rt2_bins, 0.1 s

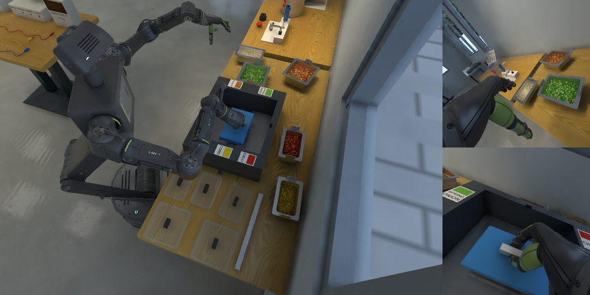R 578 -44 90, 16 30 -94, 87 -50 -1, 13, tips 15 31 124, 24 59 126, 7 60 125, -10 43 56, -22 42 51. L 563 406 257, 27 -2 -96, -88 -42 -24, 96, tips 15 12 123, 21 -106 124, 4 -106 125, -13 -107 122, -28 -104 102. Base. Camera 383 -795 1065, 8 54 -84, 99 -16 -1

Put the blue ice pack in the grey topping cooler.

0 128 128 125 128 128 130 254 128 128 128 128 128 128 128 128 128 128 128 128 128 128 128 128 128 128 128 128 128 0 128 128 128 128 128 128 128 128 128 128 128 128 128 128 128 128 128 128
